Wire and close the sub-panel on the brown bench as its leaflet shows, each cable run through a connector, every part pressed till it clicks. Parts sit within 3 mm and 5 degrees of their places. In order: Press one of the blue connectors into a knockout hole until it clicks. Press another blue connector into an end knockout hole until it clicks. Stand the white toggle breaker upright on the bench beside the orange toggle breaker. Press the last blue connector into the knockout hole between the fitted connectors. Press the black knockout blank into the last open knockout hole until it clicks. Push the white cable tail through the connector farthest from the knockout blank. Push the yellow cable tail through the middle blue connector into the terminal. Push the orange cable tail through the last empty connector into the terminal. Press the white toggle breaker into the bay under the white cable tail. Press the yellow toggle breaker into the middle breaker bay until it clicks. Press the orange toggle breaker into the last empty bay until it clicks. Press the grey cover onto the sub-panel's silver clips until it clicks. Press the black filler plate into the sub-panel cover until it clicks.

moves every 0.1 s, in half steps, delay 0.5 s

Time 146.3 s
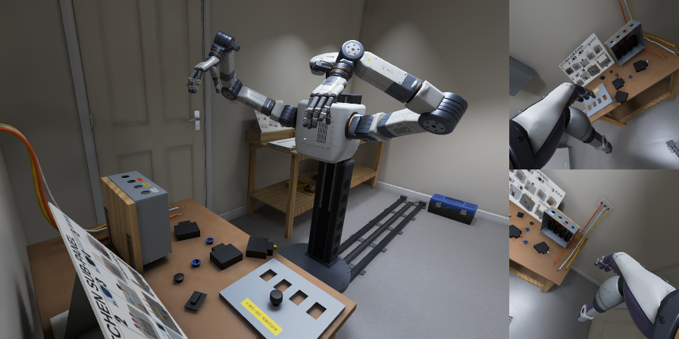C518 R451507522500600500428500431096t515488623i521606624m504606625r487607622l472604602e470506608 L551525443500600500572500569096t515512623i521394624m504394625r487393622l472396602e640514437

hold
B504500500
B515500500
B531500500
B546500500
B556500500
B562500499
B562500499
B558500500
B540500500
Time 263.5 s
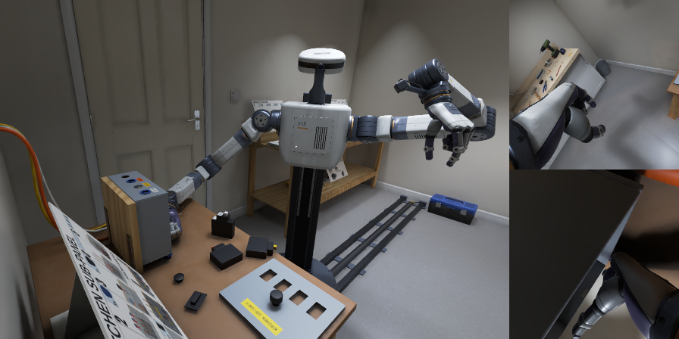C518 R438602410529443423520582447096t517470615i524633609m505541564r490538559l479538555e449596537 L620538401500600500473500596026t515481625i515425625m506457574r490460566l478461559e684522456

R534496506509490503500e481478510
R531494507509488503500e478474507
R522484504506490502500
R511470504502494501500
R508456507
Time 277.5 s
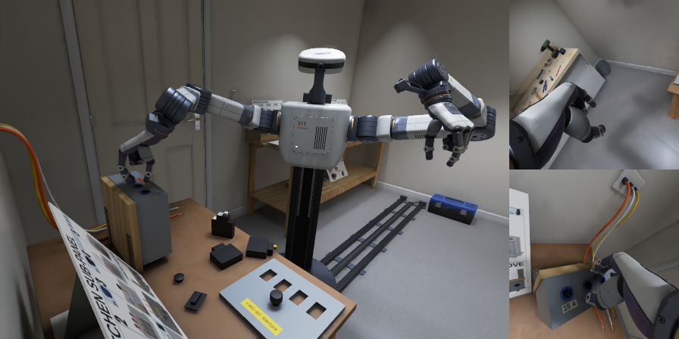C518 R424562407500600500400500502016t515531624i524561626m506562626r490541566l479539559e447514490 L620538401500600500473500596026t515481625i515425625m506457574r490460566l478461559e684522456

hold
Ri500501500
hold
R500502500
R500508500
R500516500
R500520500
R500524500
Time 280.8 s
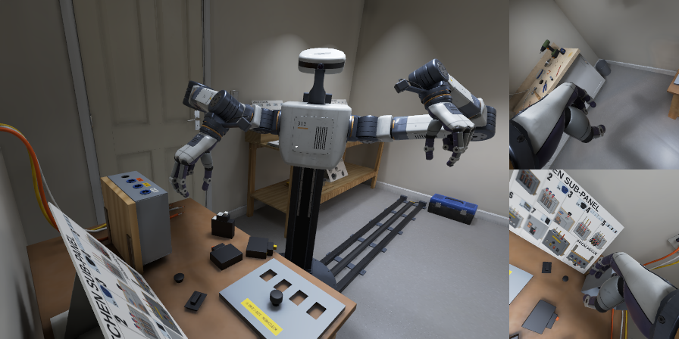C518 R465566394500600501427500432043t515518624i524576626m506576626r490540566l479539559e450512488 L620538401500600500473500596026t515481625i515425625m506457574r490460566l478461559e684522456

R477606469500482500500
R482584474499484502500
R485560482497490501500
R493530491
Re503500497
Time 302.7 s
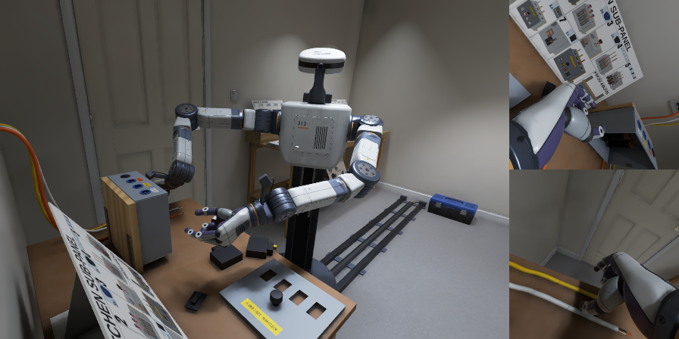C518 R407617476472596497438485577048t516504625i515591626m506544575r490540566l478539560e428537528 L467583386404504528525461589026t515481625i515425625m506457574r490460566l478461559e589568439

R497478503
R496472505t499500500
R498474506t500502500
R499486504
hold
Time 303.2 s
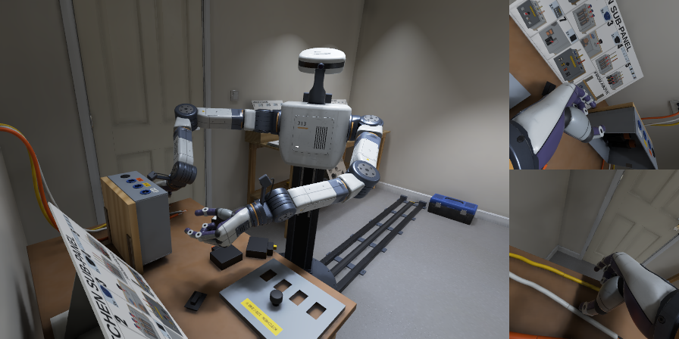C518 R409617473472596497438485577050t515502625i515591626m506544575r490540566l478539560e428537526 L467583386404504528525461589026t515481625i515425625m506457574r490460566l478461559e589569439

hold
R517502476493506495500t501502499i500497497
R535506455486514491500t502509493i500489484
R546506442481518487500t501513484i500488482
R545508446483518488500t500510484i501491487
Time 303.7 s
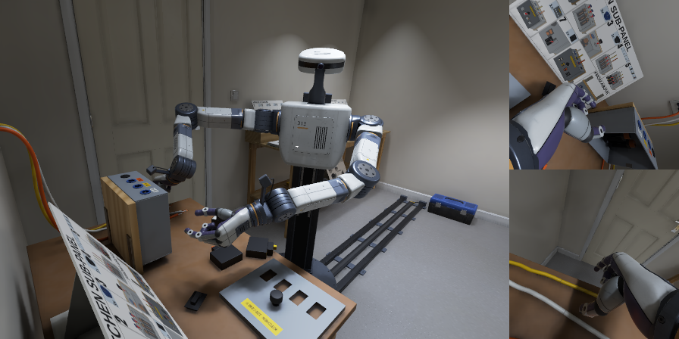C518 R409612474472596497438484577051t515502624i515591626m506544575r490540566l478539560e428536529 L467583386404504528525461589026t515481625i515425625m506457574r490460566l478461559e589569439

R527504465488512492500t500509489i501490496
Rt501510496i502489500
R500500500t501513499i501488500
Ri501495500 L500500500
Ri500496500
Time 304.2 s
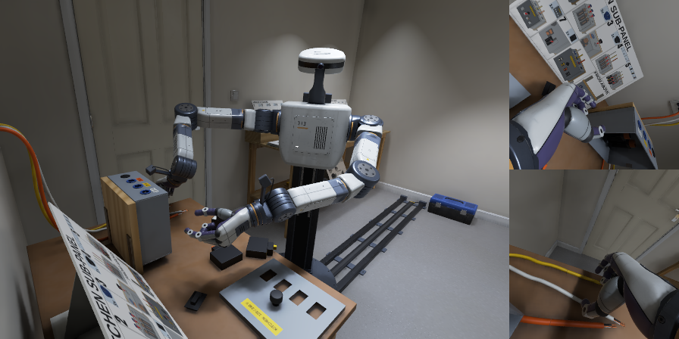C518 R416613465477597490445496584032t517514613i516578609m506544575r490540566l478539560e429536521 L467583386404504528524461589026t515481625i515425625m506457574r490460566l478461559e589568439

Rt500504500
Rt500497499i501495498m500500499
Rt500497500i500499500
Rt501502498i501496498
Rt501511496i502490495m500500497r500500497l501500498
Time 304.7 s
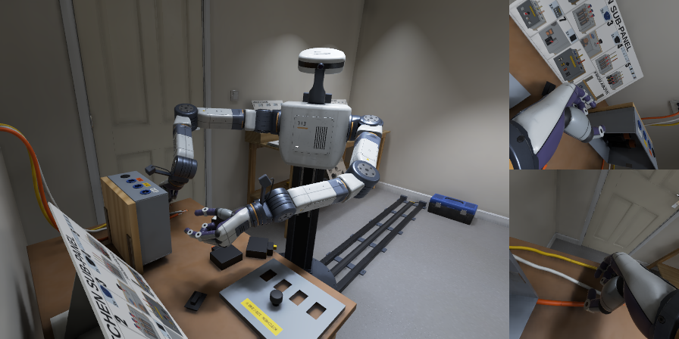C518 R418614462479597487448500586011t517528606i518565608m506544575r490540566l478539560e430536520 L467583386404504528525461589026t515481625i515425625m506457574r490460566l478461559e589568439

Rt500501500i500499500m500500501r499500500l501500500
Rt500499502i499505503r500500501
Rl500500501
Ri499503501
R498504499
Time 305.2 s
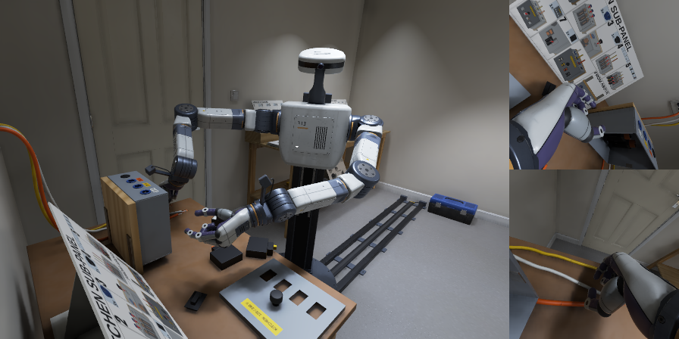C518 R418614462479597487448500586006t518530605i518560607m506544574r490540566l478539560e430536520 L467583386404504528525461589026t515481625i515425625m506457574r490460566l478461559e588569439

R496516499
R494528498
R492536497
R493536495
R493532495e503506484
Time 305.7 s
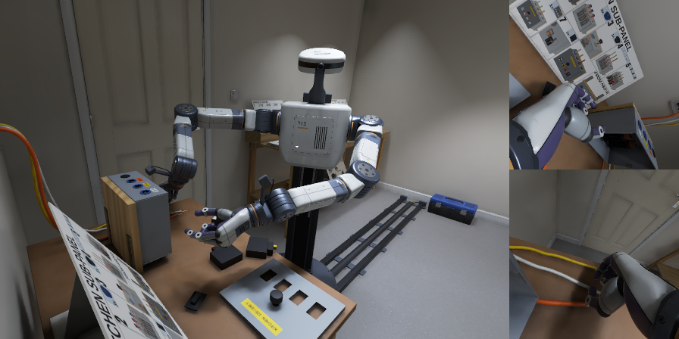C518 R418614462479597487448500586006t518532606i518562608m506544575r490540566l479539560e430536520 L467583386404504528525461589026t515481625i515425625m506457574r490460566l478461559e588569439

R495526496e502504484
R496518499
R498512499
hold
Rt499499500
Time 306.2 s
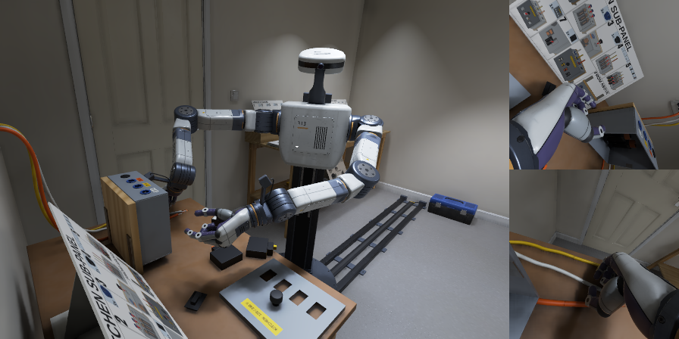C518 R417620462479597488448500586006t518532606i518562608m506544575r490540566l479539560e430538518 L467583386404504528524461589026t515481625i515425625m506457574r490460566l478461559e588569439

hold
Rt499499501
Rt499504501i500495500
Ri501495500
R498508499t500504500i501495500
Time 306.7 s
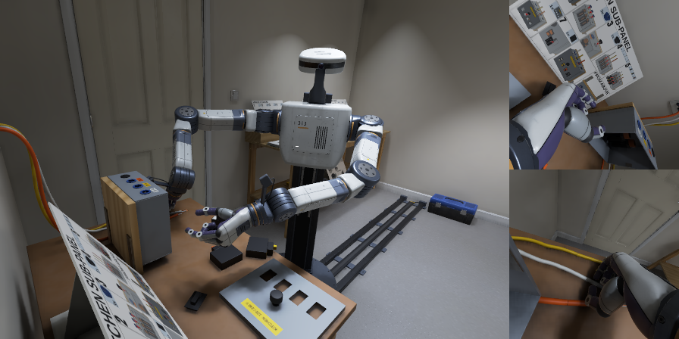C518 R416623461479597486448501586005t518532606i518562608m506544575r490540566l479539560e430539516 L467582386404504528525461589026t515481625i515425625m506457574r490460566l478461559e588569439

Rt500503500i501495500
Ri500495500
Rt499503500i500495500
Rt499501499i500498499m500500499
Rt500510494i502491493m500500498r500500498l500500498
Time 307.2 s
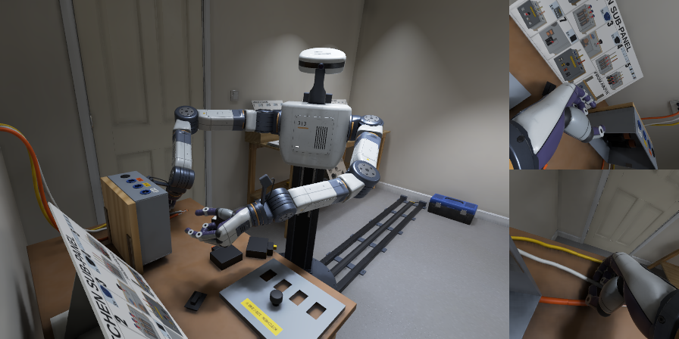C518 R416623461480597486448501585001t518534606i518558608m506544575r490540566l479539560e430539516 L467583386404504528525461589026t515481625i515425625m506457574r490460566l478461559e588569439

R499506502t502518488i504484487m500500497r500500497
R499506502t503523485i505480484m500500497r500500497l501500497
Rm500500497r500500497
Rt503523485i505478483m500500497r500500497l501501497
R499508502t503523484i505478482m500500497r500500497
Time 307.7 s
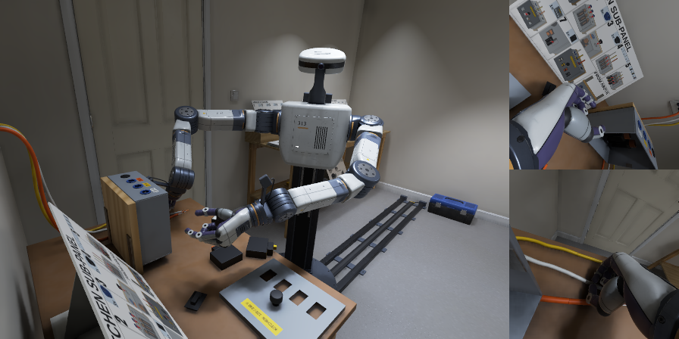C518 R416623461479597487448501586000t518535606i519553608m507543574r490540566l479539559e431539516 L467583386404504528525461589026t515481625i515425625m506457574r490460566l478461559e588569439

Rm500500497r500500497l500500498
Rm500500497r500501497l500500498
hold
Rm500500497r500501498l500501498
hold
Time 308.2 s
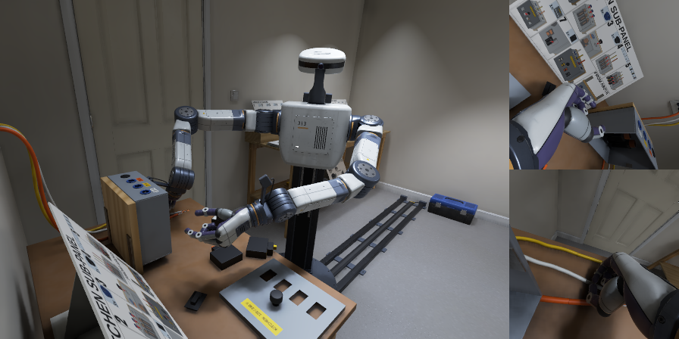C518 R416623461479597487448501585000t518536606i519553609m507544569r490540561l479540555e431539516 L467583386404504528525461589026t515481625i515425625m506457574r490460566l478461559e588569439

hold
R501492503m500501498r499501499l500501499
R505480504
R507456505499500502500t502522485i505480483m500501499l500501499
R508438507497500503500t501518489i503483487m500501499r500501499l500501499
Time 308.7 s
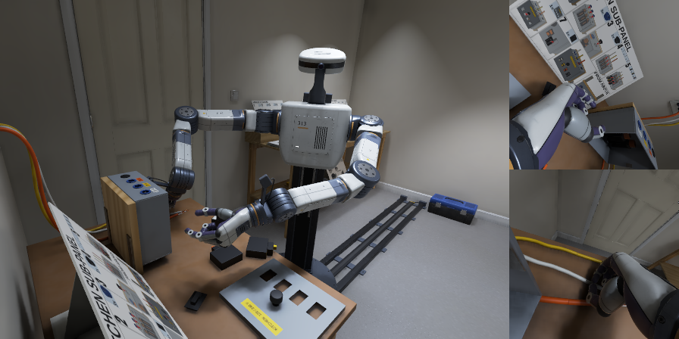C518 R416623461479597487448500585000t518536606i519553609m507544565r490541557l479540552e431539516 L467583386404504528525461589026t515481625i515425625m506457574r490460566l478461559e588569439

R504422506493498508500t501513492i503487491m500501498r500501498
R501418504490496511500i503488491m500500499r500501499
R499416504487496512500
R499416504487496512500t501513493m500500501
R499414502486496514500
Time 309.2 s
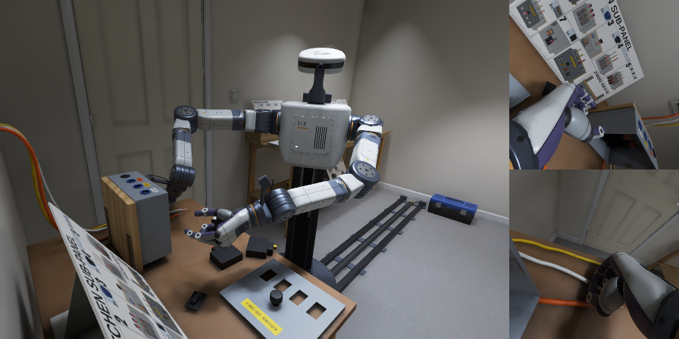C518 R417618462479597487448500585000t518536607i519553609m507545562r490542556l478542551e430536520 L467583386404504528525461589026t515481625i515425625m506457574r490460566l478461559e588569439

R498412499486494516500m500500501
R498412499483494517500t501515491i503486490e499482534
R497412497480494520500t502517489i504484488
R496412492477492522500t502519488i504482486
R497410490476490525500t502521486i505480484
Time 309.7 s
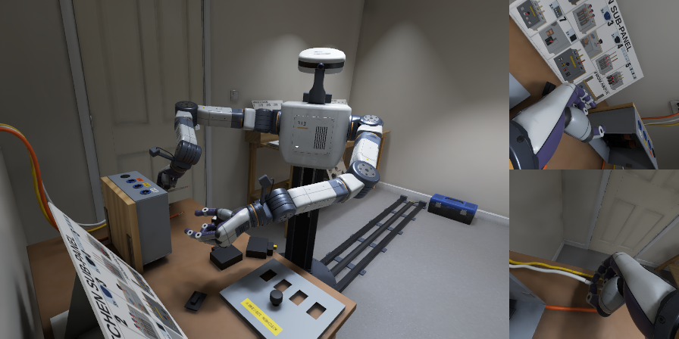C518 R417596462470593477445504583000t518536607i519553608m507545562r490543555l478542550e428532530 L467583386404504528525461589026t515481625i515425625m506457574r490460566l478461559e588569439

R497410490475490527500t502523484i505479482
R496410488474490527500
R495410485474490527500
R495412483474490527500
R500418475473490529500
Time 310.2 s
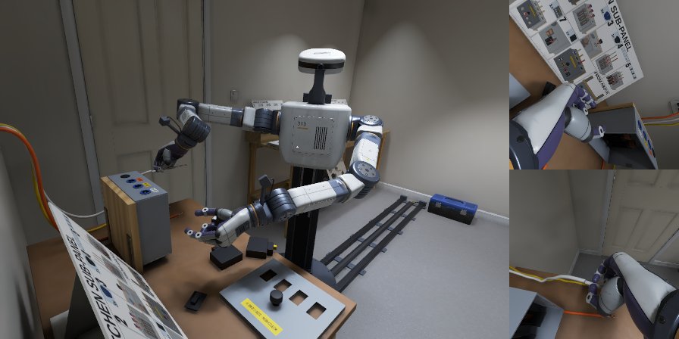C518 R416576461459583462440507580000t518536607i519553609m507545562r490543555l478542550e428530536 L467583386404504528525461589026t515481625i515425625m506457574r490460566l478461559e589569438

R505426462470490530500
R512438443470490530500
R517452428470490530500e503474455
R523472417474490527500e507472439
R527486412477490524500e510476429
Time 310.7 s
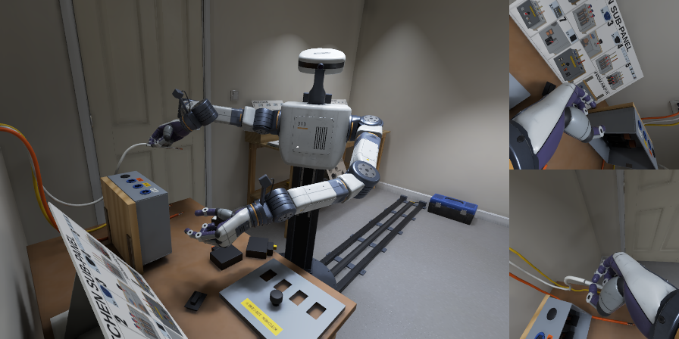C518 R414550457446559440430509571000t518536607i519553609m507545562r490543555l478542550e428529542 L467583386404504528525461589026t515481625i515425625m506457574r490460566l478461559e589569439

R530498411479492522500e516480419
R530498411479492522500
R530498409478492520500
R528500408480492520500t503524482e528486416
R528500410480492520500e538466416
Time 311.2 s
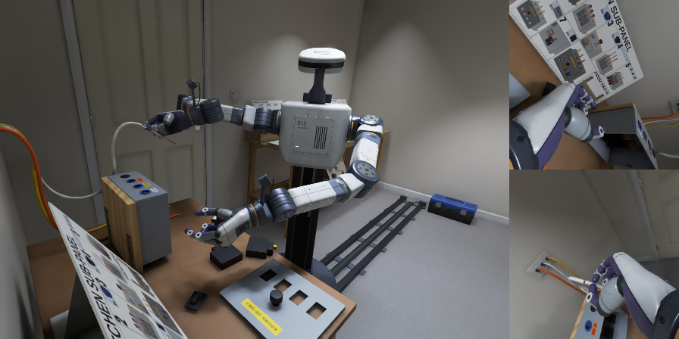C518 R417536442441531425423508564000t518536607i519553609m507545562r490543555l478542550e429525533 L467583386404504528524461589026t515481625i515425625m506457574r490460566l478461559e588568439

R526500414480492520500e548454417
R519502417483492517500e551462423
R510506423487494512500e548478430
R498512434493496508500e537496443
R490516444496498505500e529508455
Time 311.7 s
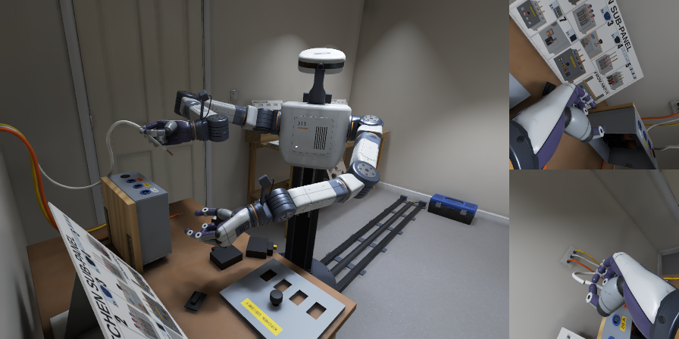C518 R424535419443507418418504558000t518536608i519553608m507545562r490543555l478542550e434521512 L467583386404504528525461589026t515481625i515425625m506457574r490460566l478461559e588569439

R486516450e522516463
R486516457499498502500e519514471
R486512467
R488510479
R493504491500500500500
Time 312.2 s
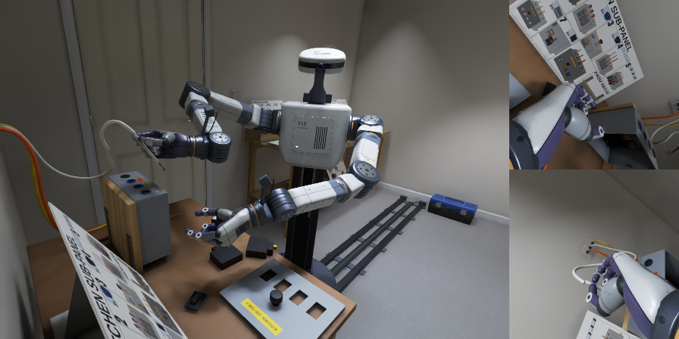C518 R428536397448488416415500553000t518536608i519553608m507545562r490543555l478542550e447514490 L467583386404504528525461589026t515481625i515425625m506457574r490460566l478461559e588568439

hold
hold
R500502506494506506500
R497502514485514514500i505480484e519508475
R497506520476522519500e533512461
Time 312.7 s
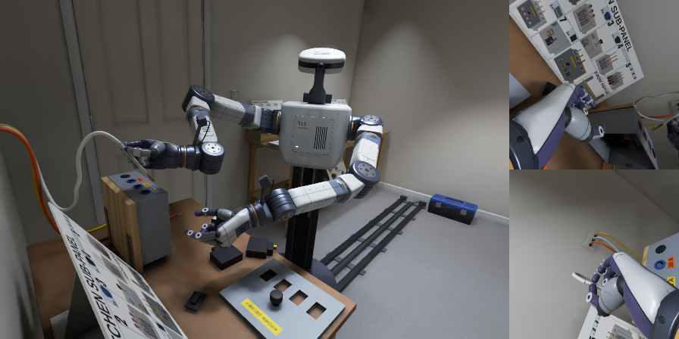C518 R425539388448487415415500552000t518536608i519553608m507545562r490543555l478542550e450517485 L467583386404504528524461589026t515481625i515425625m506457574r490460566l478461559e588569439

R496504524470526523500e538522454
R497506520474524520500e531532460
R497504516480518514500e523526472
R499502510488510509500
hold
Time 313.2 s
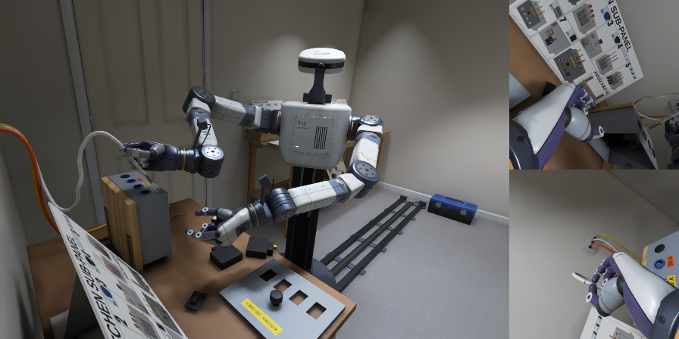C518 R424539390444478420418499557000t518536608i519553608m507545562r490543555l478542550e453518481 L467583386404504528524461589026t515481625i515425625m506457574r490460566l478461559e588569439

R499500502
hold
hold
hold
hold
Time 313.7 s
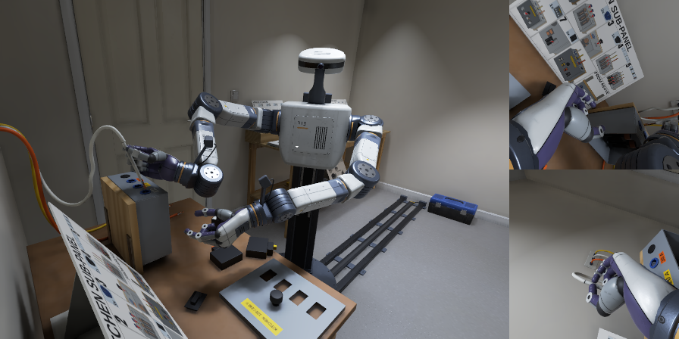C518 R423539394437458434428500569000t518536608i519553608m507545562r490543555l478542550e458523475 L467583386404504528524461589026t515481625i515425625m506457574r490460566l478461559e588569439

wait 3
R502502501
R504504501
R506506502
R506508502
R504510501
R504512501
R502512501
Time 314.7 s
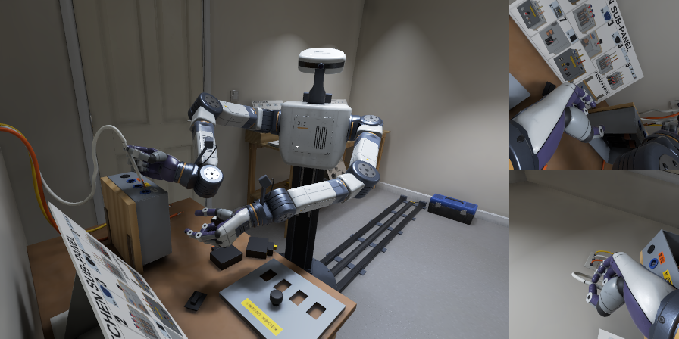C518 R424539395437458435428500569000t518536608i519553608m507545562r490543555l478542550e458523475 L467583386404504528525461589026t515481625i515425625m506457574r490460566l478461559e588569439

R502512501
R504518501500500500500t503524480i505480484
R499500497
hold
hold
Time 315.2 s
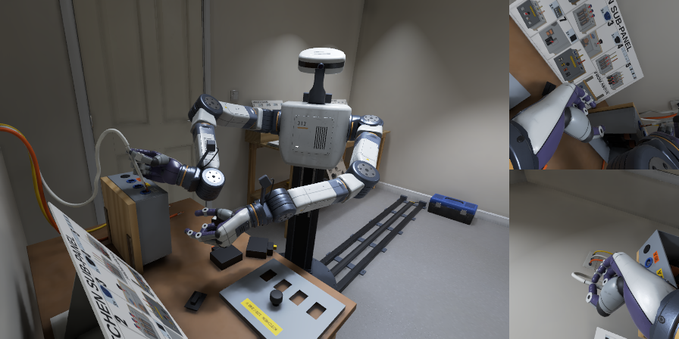C518 R425541395437458435428500570000t518536608i519553608m507545562r490543555l478542550e459524475 L467583386404504528525461589026t515481625i515425625m506457574r490460566l478461559e588569439

hold
R501498503
hold
hold
hold
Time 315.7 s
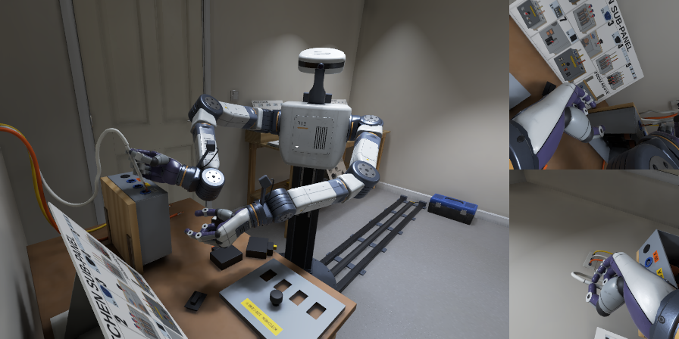C518 R425542395437458435428500570000t519536607i519553609m507545562r490543555l478542550e459525475 L467583386404504528524461589026t515481625i515425625m506457574r490460566l478461559e588569439

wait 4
R498496499
R498494499
R494492500
R490494499
R490496499
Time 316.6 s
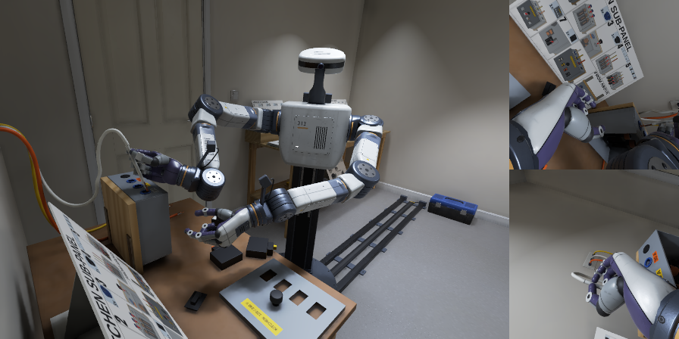C518 R425541395437458435428500570000t519536607i519553609m507545562r490543555l478542550e459524475 L467583386404504528525461589026t515481625i515425625m506457574r490460566l478461559e588569439

R492504499
R496510501
R498512499
R502512501
R502512501
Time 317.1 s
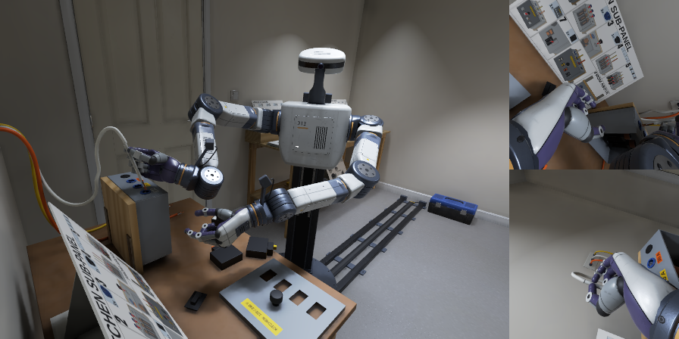C518 R423540395437458435428500570000t519536607i519553609m507545562r490543555l478542550e458524475 L467583386404504528525461589026t515481625i515425625m506457574r490460566l478461559e588569439

R502512501
R502512501
R504510501
R502508501
hold
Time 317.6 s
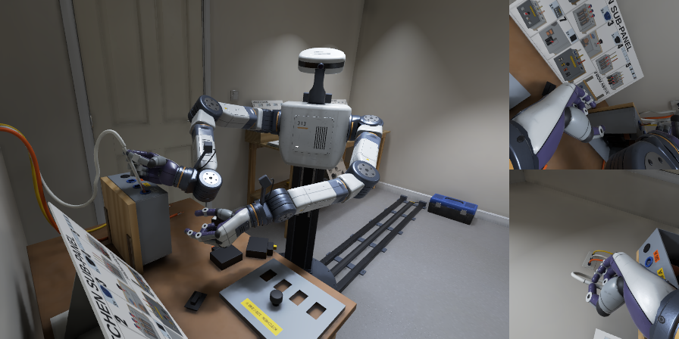C518 R423543395437458435428500570000t519536607i519553609m507545562r490543555l478542550e458526475 L467583386404504528525461589026t515481625i515425625m506457574r490460566l478461559e588569439

R500502500
hold
hold
hold
R506502502506500496500
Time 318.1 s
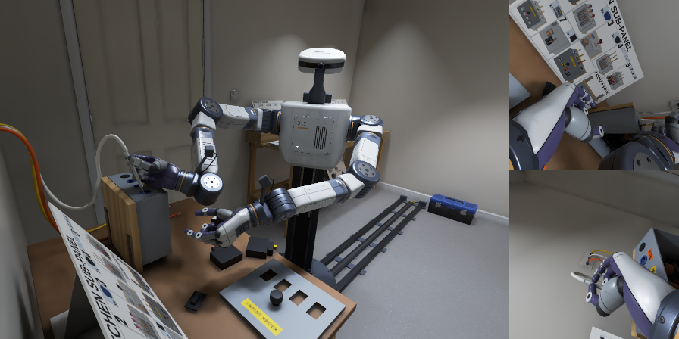C518 R423545395437458435428500570000t519536607i519553609m507545562r490543555l478542550e459527474 L467583386404504528525461589026t515481625i515425625m506457574r490460566l478461559e588569439

R511504504513500488500t501524480
R516504508519500481500
R522506510523500476500
R526508509526500475500
R525508509526500475500
R521508507528500474500
R517510506528500474500
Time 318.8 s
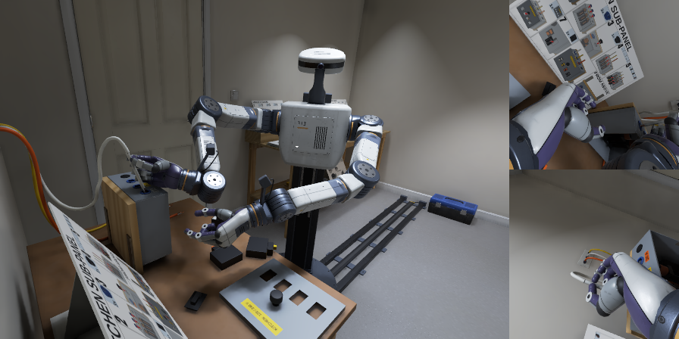C518 R425547396434468432428500570000t519536607i519553609m507545562r490543555l478542550e457524476 L467583386404504528525461589026t515481625i515425625m506457574r490460566l478461559e588569439

R513512505526500473500t502522482
R507518505526500473500
R503518503528500474500
R502520501526498475500
R502522501522500480500
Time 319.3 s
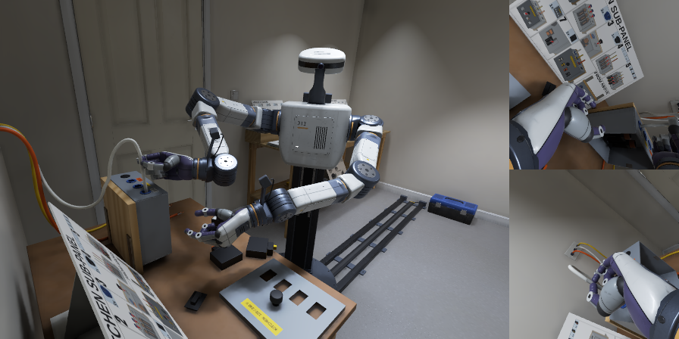C518 R431550397430500428428500570000t518538606i519553609m507545562r490543555l478542550e455518480 L467583386404504528525461589026t515481625i515425625m506457574r490460566l478461559e588569439

R501526503515500486500
R501526503510500491500
R499530502509500493500
R498532499508500494500
R500534500t502521484i505478481
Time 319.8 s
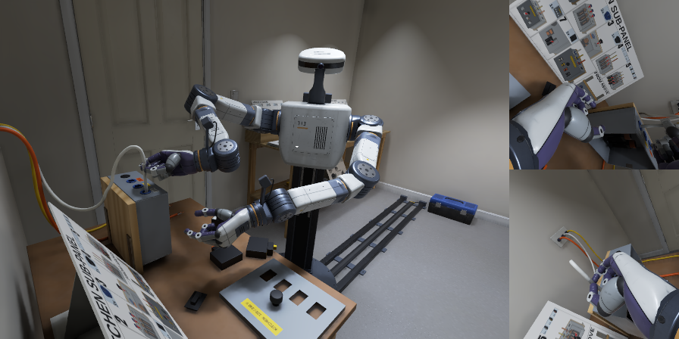C518 R432556398434529431428500569000t518538606i519554609m507545562r490543555l478542550e453516482 L467583386404504528525461589026t515481625i515425625m506457574r490460566l478461559e588569439

R499532502506500496500
hold
R500520500
R500510500
R500500500
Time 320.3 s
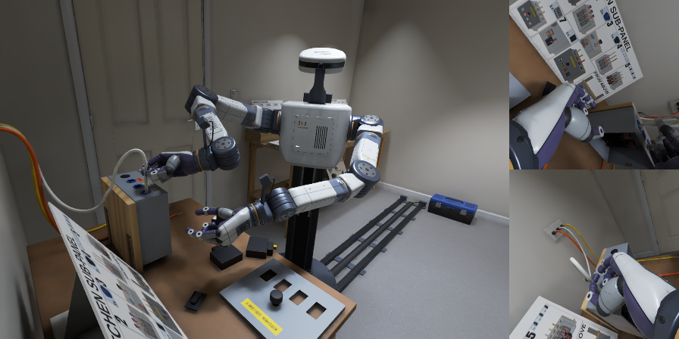C518 R432558398435535433428500570000t520538606i519554609m507545562r490543555l478542550e453517482 L467582387404504528525461589026t515481625i515425625m506457574r490460566l478461559e588569439

R499494502
R499492502
R501494503
hold
hold
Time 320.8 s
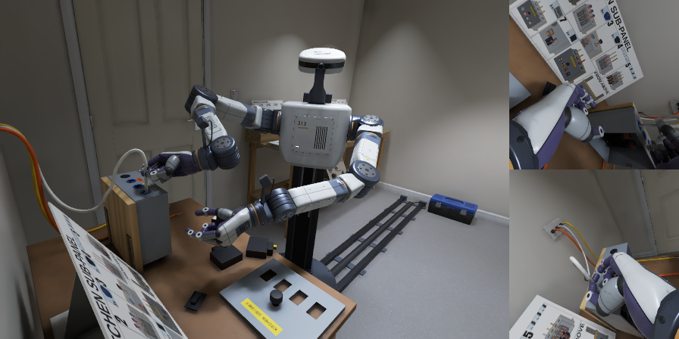C518 R432558398435537433428500570000t520537605i519554609m507545562r490543555l478542550e453516482 L467583386404504528525461589026t515481625i515425625m506457574r490460566l478461559e588569439

R501498503
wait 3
Rt501514492i503486490
Rt500503499i500497499
Rt500498500i500501500
Rt500496499i500503499
Rt500493499i500509499m500499502r500499502l500499501
R501500498t499497500i499508499m500499506r500499504l501498503
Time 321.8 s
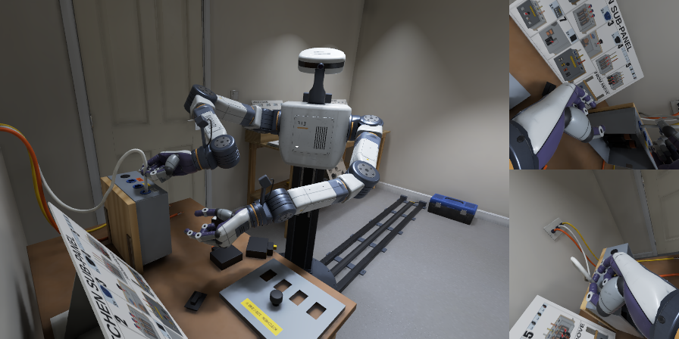C518 R432558398435538433428500570000t519537606i519553609m507545562r490543555l478542550e453516483 L467583386404504528524461589026t515481625i515425625m506457574r490460566l478461559e588569439

Rt499499501i499505499r500498507l501498505
Rt499501501i499500499m500500506l500499503
Ri500499500m500500506r500500503l500499506
Ri500499500r500500502
R503498503r500499503l501499504
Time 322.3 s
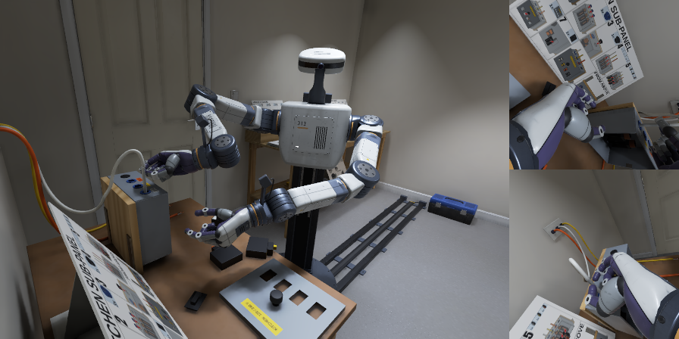C518 R432558398435537433428500570007t519531605i518561609m507544565r490542557l478541551e453516483 L467583386404504528525461589026t515481625i515425625m506457574r490460566l478461559e588569439

R512492513m499500502r500499503
R520486522r500500502
R522482527
R520486522
hold
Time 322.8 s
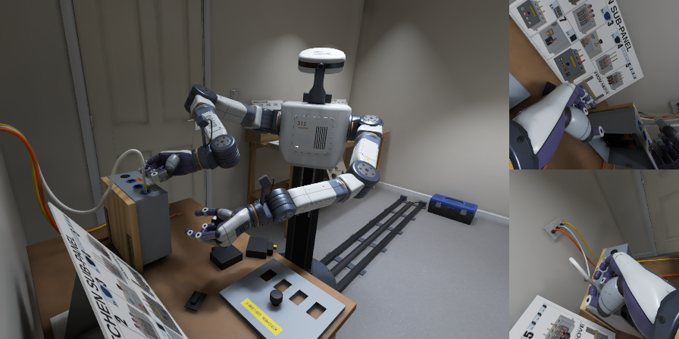C518 R432558398435537433428500570006t518532606i518562608m507544573r490540564l478539559e453516483 L467583386404504528525461589026t515481625i515425625m506457574r490460566l478461559e588569439

R503500503
hold
R500500500
hold
hold
